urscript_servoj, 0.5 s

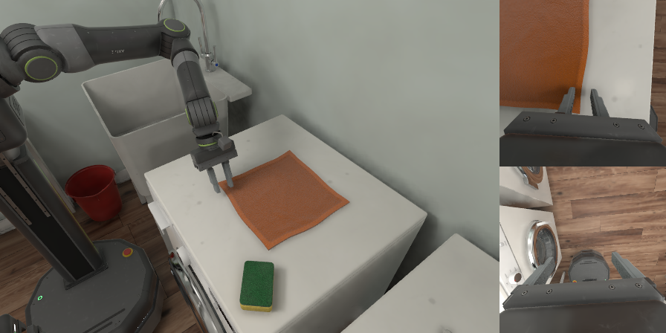R joints 56 -18 62 -5 -116 24, 599 27 99, 0 0 -100, 0 -100 0, 110. L joints -23 80 111 67 -53 16, 378 519 35, 34 -2 -94, -5 -100 0, 30. Torso joints 733. Camera 917 279 627, -63 39 -67, 56 83 -5
servoj([0.9771, -0.3154, 1.0882, -0.0903, -2.0212, 0.4229]) # right
rq_move(0) # right
servoj([-0.4048, 1.3910, 1.9447, 1.1754, -0.9223, 0.2779]) # left
rq_move(186) # left
set_torso([0.733])

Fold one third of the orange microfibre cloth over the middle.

servoj([0.9773, -0.3158, 1.0872, -0.0907, -2.0207, 0.4232]) # right
servoj([-0.4149, 1.4002, 1.9521, 1.1741, -0.9127, 0.2888]) # left
